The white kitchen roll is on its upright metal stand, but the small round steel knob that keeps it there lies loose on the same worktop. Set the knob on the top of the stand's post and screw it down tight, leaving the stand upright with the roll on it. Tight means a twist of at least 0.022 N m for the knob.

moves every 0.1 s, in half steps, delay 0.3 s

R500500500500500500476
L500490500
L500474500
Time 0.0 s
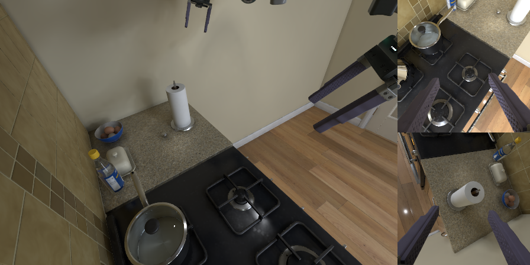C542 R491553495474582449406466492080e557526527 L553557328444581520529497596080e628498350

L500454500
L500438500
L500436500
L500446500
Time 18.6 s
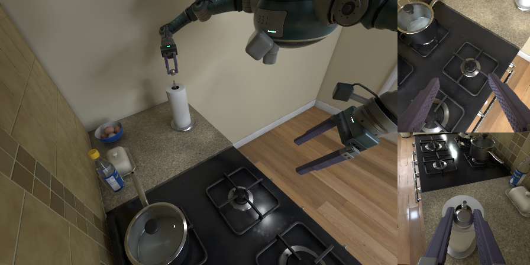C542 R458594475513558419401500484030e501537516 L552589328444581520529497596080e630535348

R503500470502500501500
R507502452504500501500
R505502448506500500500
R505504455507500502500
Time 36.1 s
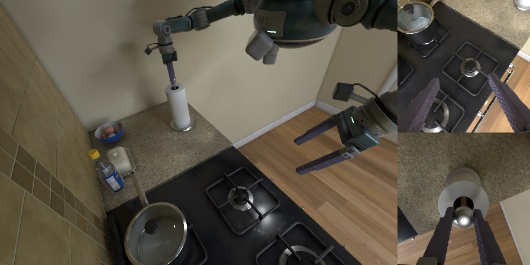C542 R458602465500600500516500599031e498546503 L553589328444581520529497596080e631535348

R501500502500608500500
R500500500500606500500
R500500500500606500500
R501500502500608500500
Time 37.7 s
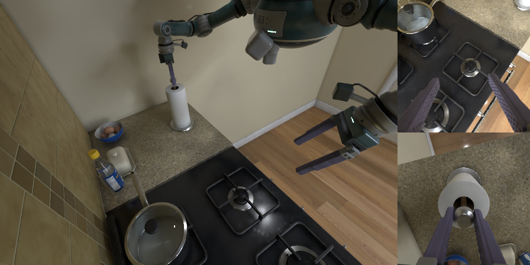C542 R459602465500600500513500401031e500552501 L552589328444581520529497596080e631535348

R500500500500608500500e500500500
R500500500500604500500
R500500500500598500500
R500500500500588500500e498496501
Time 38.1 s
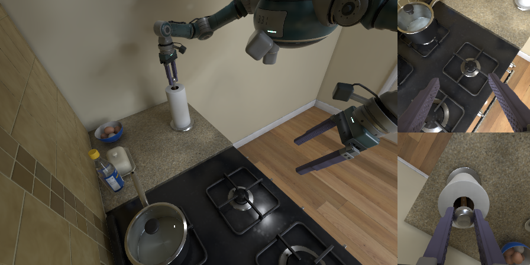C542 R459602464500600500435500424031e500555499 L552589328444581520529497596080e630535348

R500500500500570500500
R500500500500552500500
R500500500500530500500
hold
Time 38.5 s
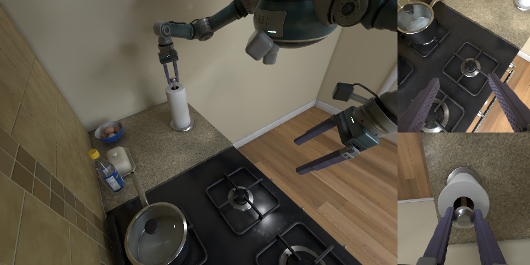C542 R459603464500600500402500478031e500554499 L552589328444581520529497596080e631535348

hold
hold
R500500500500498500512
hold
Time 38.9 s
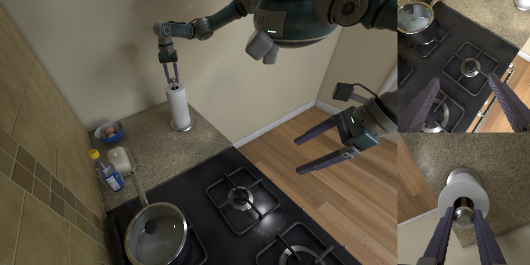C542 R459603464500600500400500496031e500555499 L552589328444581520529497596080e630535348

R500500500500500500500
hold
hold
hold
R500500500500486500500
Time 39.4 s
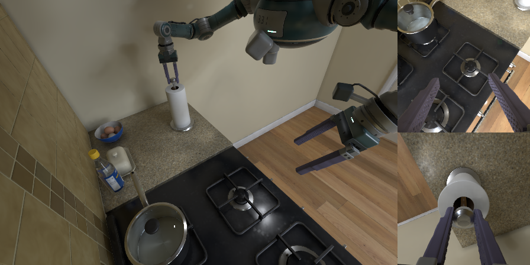C542 R459603464500600500400500496034e500555499 L552589328444581520529497596080e630535348

R502500499500458500500
R502500499500426500500
R500500500500402500500
R500500500500388500500
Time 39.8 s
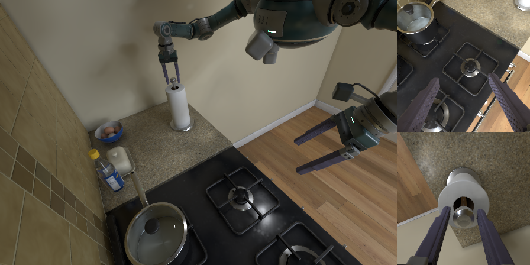C542 R459603464500600500400500493043e500555499 L552589328444581520529497596080e630535348

R500500500500382500500
R500500500500380500500
R501500502500382500500
R501500502500380500500e495484510
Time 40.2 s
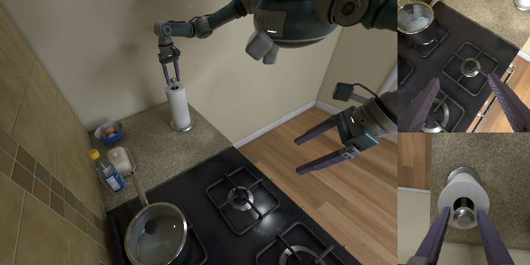C542 R459603464500600500422500437043e500553500 L552589328444581520529497596080e630535348

R501500502500380500500
R500498500500380500500
R500500500500380500500
R500500500500380500500
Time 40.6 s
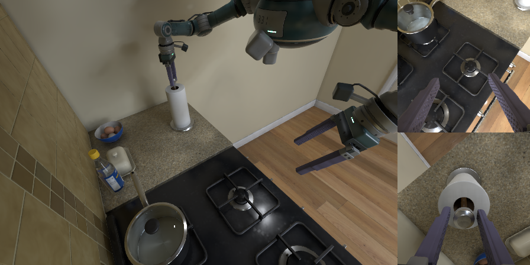C542 R459603465500600500493500400043e499551502 L553589328444581520529497596080e631535348

R501500502500380500500
R498500501500380500500
R498500501500380500500
R498500501501380502500
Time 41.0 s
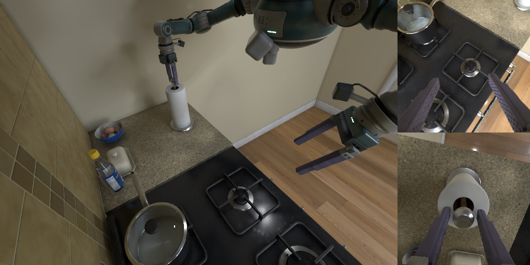C542 R459603465500600500568500427043e499549503 L552589328444581520529497596080e631535348

R498500501501380502500
R500500500500380500500
R499500498500378500500
R500500500500380500500
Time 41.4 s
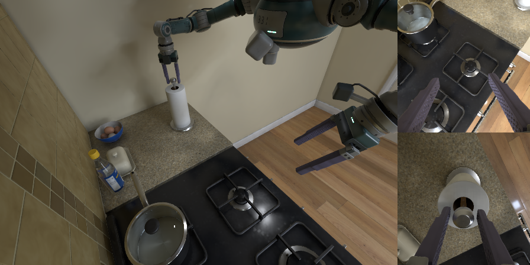C542 R459603465500600500599500510043e498547504 L552589328444581520529497596080e631535348

R499500498500380500500
R500500500500380500500
R499500498500380500500e499488502
R500500500501386502500
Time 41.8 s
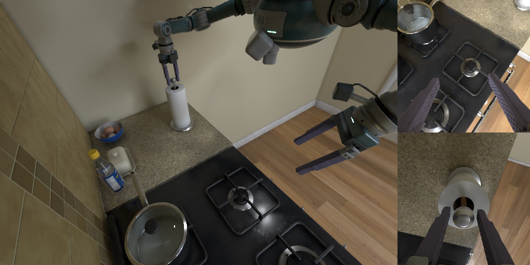C542 R459603465500600500567500574043e498546504 L552589328444581520529497596080e631535348

R500500500500394500500
R500500500500410500500
R499500498500430500500
R500500500500454500500
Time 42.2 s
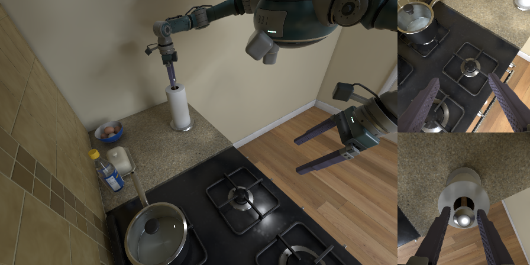C542 R459603465500600500484500599043e498544504 L552589328444581520529497596080e630535348

R500500500
hold
hold
R500500500500500500460
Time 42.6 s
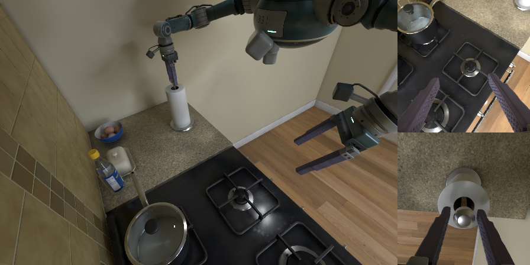C542 R459603464500600500444500583043e497544504 L552589328444581520529497596080e630535348

R500500500500500500460
R500500500500500500460
hold
R500500500500500500461
hold
R500500500500504500500
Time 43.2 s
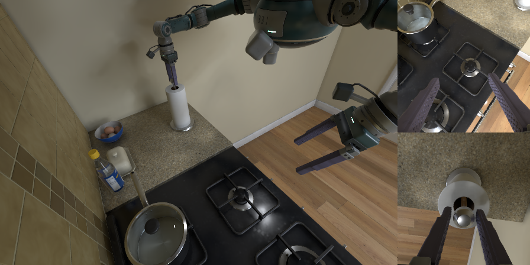C542 R459603464500600500443500582035e497544504 L552589328444581520529497596080e630535348

R500500500500526500500
R500500500500552500500
R500500500500578500500
R500500500500596500500
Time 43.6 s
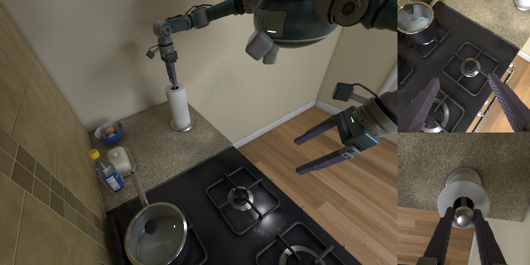C542 R458603464500600500445500584031e497544504 L552589328444581520529497596080e630535348

R500500500500606500500
R500500500500610500500
R501500502500610500500
R501500502500610500500e501500502
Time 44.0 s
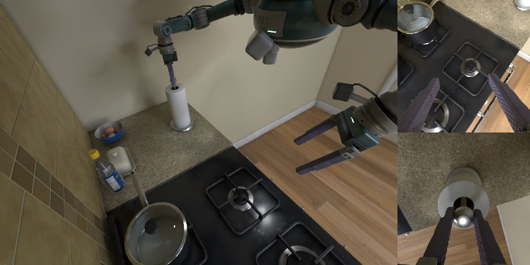C542 R458603465500600500498500600031e498545504 L553589328444581520529497596080e631535348

R501500502500608500500
R501500502500610500500
R501500502500608500500
R501500502500608500500
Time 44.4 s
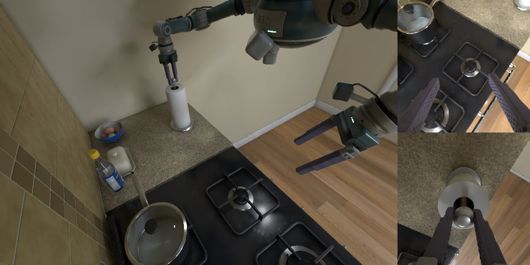C542 R459603465500600500573500568031e498546504 L552589328444581520529497596080e630535348

R501500502500610500500
R500500500500610500500
R502500499500608500500
R502500499500610500500
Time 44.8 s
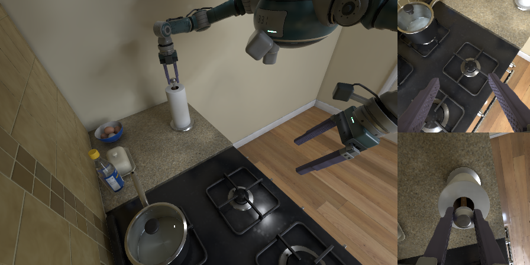C542 R459603465500600500600500510031e498547504 L552589328444581519529497596080e630535348

R502500499500610500500
R502500499500610500500e500502500
R500500500500610500500
R500500500500608500500
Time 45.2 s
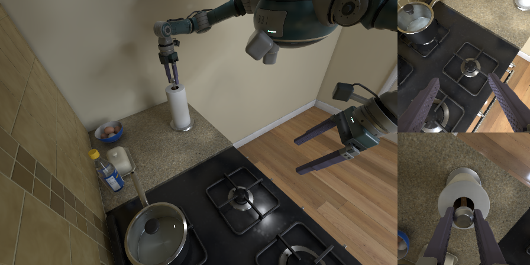C542 R459603465500600500573500432031e499549503 L552589328444581520529497596080e630535348

R502500499500608500500
R502500499500610500500
R500500500500610500500
R500500500500610500500
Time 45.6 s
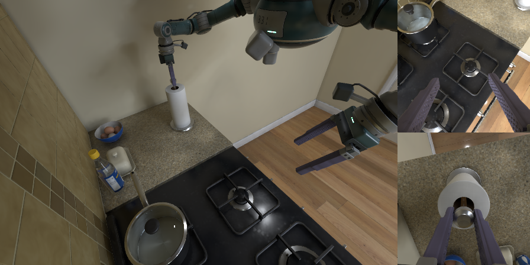C542 R459603465500600500517500401031e499550503 L552589328444581520529497596080e631535348

R500500500500608500500
R500500500500604500500
R500500500500580500500
R500500500500552500500
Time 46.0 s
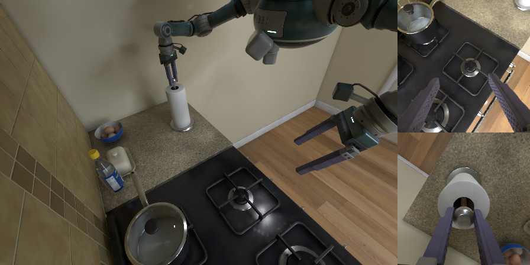C542 R459603464500600500438500422031e500552501 L552589328444581520529497596080e631535348

R500500500500536500500
R500500500500532500500
R500500500500530500500
R500500500500530500500
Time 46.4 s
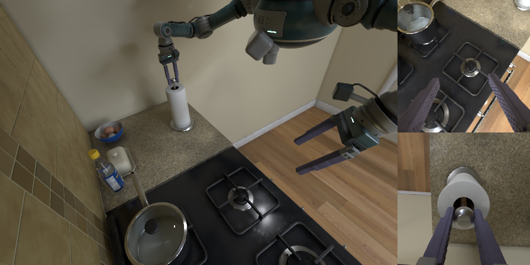C542 R459603464500600500412500453031e500554500 L552589328444581520529497596080e631535348

R500500500500528500500
R500500500500526500500
R500500500500520500500e499496502
R500500500500516500500
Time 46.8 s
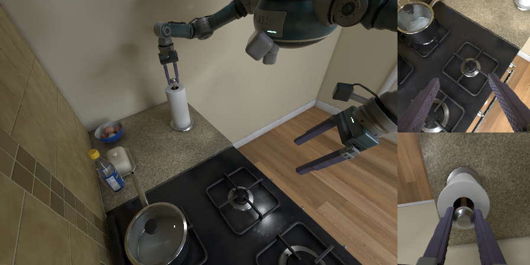C542 R459603464500600500404500473031e500554500 L552589328444581520529497596080e631535348

hold
R500500500
hold
hold
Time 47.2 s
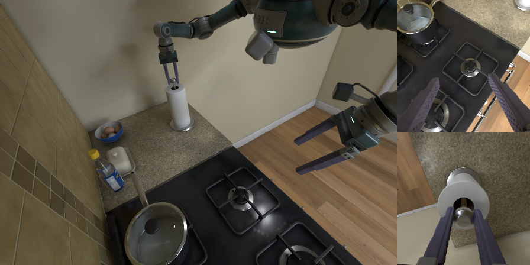C542 R459603464500600500401500485030e500554500 L552589328444581520529497596080e631535348

R500500500500502500513
hold
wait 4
R500490500500500500527
R500472500
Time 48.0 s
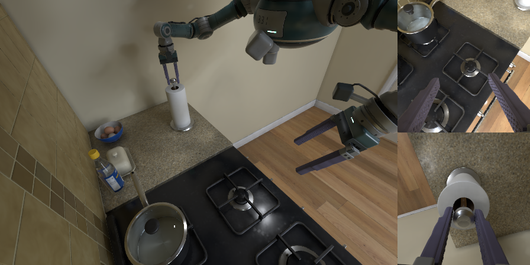C542 R459603464500600500401500486043e500554500 L552589328444581520529497596080e631535348

R500450500e489472505
R500432500e484456509
R500426500e484448509
R500430500e485448507
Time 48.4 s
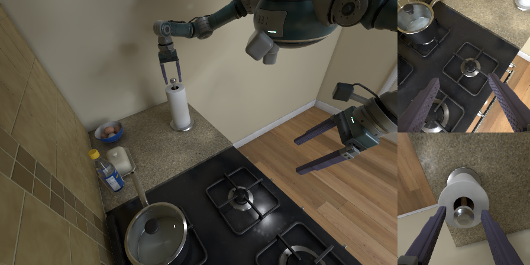C542 R459600464500600500401500486065e499552500 L552589328444581520529497596080e631535348

R500440500e489454503
R501454502e493464504
R500472500e496476501
R500488500
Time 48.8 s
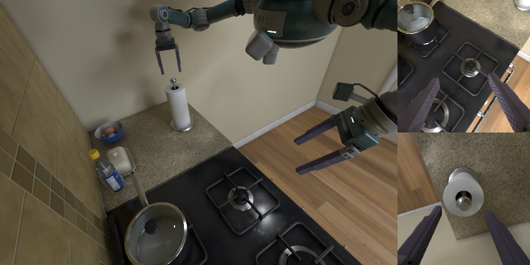C542 R459587464500600500401500485070e497544501 L552589328444581520529497596080e631535348

hold
hold
R500500500
hold
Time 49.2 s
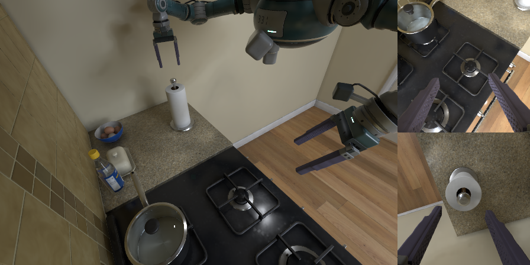C542 R459581464500600500401500486070e496539502 L552589328444581520529497596080e630535348

hold
hold
hold
hold
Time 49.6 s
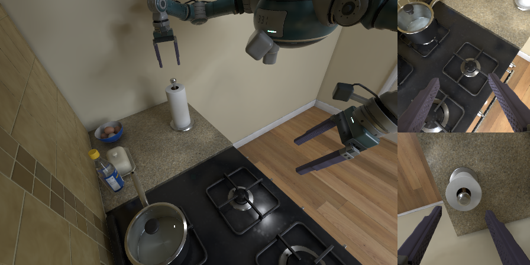C542 R459581464500600500401500486070e496539502 L552589328444581520529497596080e630535348

hold
hold
hold
hold
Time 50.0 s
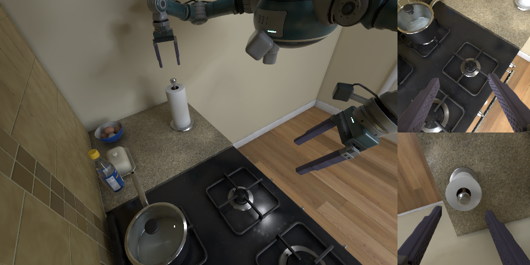C542 R459581464500600500401500486070e496539502 L552589328444581520529497596080e630535348

done
